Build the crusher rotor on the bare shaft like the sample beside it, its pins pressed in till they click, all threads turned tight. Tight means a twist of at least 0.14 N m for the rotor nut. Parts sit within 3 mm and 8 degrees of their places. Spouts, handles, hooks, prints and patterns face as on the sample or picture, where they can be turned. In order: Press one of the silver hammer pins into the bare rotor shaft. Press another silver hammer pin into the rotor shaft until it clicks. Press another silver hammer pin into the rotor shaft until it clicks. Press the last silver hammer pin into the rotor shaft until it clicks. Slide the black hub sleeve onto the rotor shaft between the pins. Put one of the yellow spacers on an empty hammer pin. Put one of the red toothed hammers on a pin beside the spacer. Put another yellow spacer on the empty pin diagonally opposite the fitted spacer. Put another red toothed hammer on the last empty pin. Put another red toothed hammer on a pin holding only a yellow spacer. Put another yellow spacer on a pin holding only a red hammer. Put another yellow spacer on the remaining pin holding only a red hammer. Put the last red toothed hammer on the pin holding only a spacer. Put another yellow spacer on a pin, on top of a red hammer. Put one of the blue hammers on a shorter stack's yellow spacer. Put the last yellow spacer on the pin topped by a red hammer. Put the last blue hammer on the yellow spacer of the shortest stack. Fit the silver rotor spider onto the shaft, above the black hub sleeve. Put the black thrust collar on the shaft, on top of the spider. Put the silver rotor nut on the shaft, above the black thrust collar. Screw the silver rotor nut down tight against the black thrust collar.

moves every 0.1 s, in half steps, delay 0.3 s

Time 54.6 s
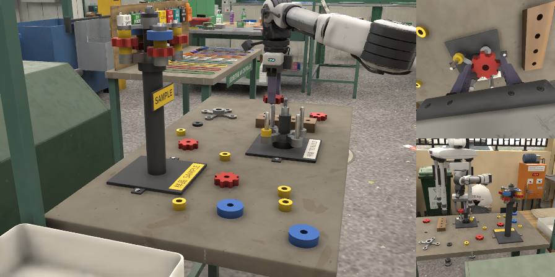C518 R546570546501600500533500594055e587523466

R500538500
R500546500
R500552500
R500550500
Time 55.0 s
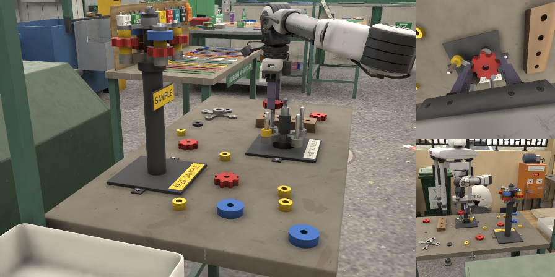C518 R545575546501600500532500595055e586525466

R500542500500500500510
R500526498500500500505
R500510500500500500508
R500500500
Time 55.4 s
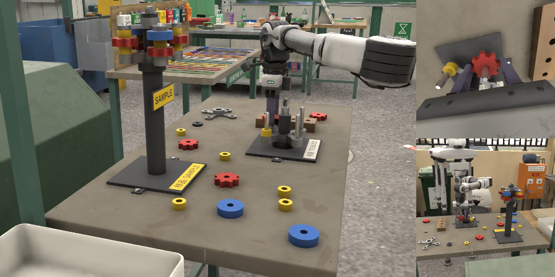C518 R545585546501600500533500595055e586530465

hold
hold
hold
hold
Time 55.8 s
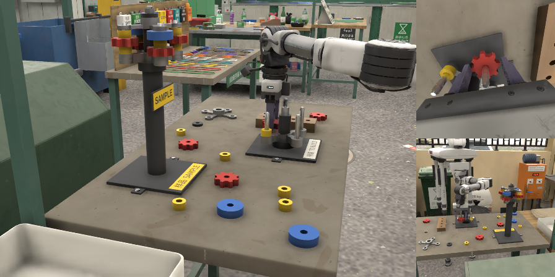C518 R545588546501600500533500595060e586532465

hold
R500482500500500500483
R498464498
R481446495
R458444491
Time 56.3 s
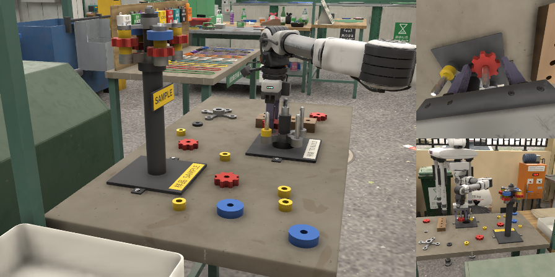C518 R545588546501600500533500595063e586532465

R428464485
R407494479
R401516461
R409526448500502500500
